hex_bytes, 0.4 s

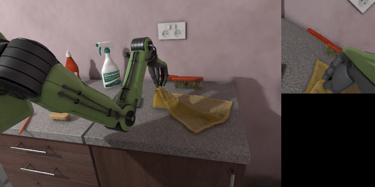R 46 379 886, 6 100 -4, 56 0 83, 0, tips 13 36 125, 21 50 125, 4 50 127, -13 47 122. Camera 1361, -4 43 90, 100 9 0

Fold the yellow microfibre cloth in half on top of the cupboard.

81E89180980081E800FFF800800800800800800800800800800800800
